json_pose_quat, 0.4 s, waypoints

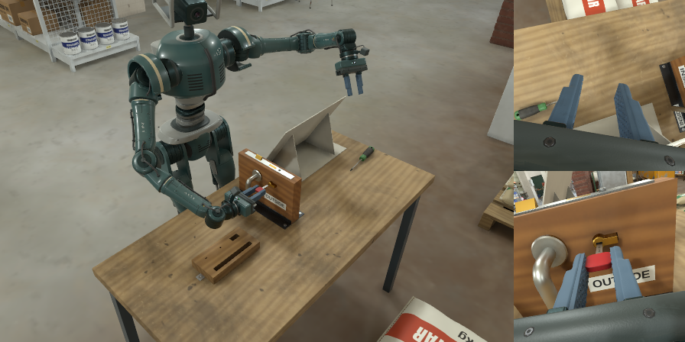R 503 -93 149, -1 100 -3, 100 1 1, 25. L 547 377 395, 51 -24 -82, -42 -91 1, 36. Base. Camera 1346 -920 1131, -57 55 -60, 70 72 0
{"right": {"position": [0.503, -0.093, 0.149], "rotation": [0.494, -0.501, -0.513, -0.492], "gripper": 0.025}, "left": {"position": [0.547, 0.377, 0.395], "rotation": [0.068, 0.933, -0.203, 0.289], "gripper": 0.036}, "base": [0.000, 0.000, 0.000]}

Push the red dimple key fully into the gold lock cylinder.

{"right": {"position": [0.503, -0.089, 0.148], "gripper": 0.001}}
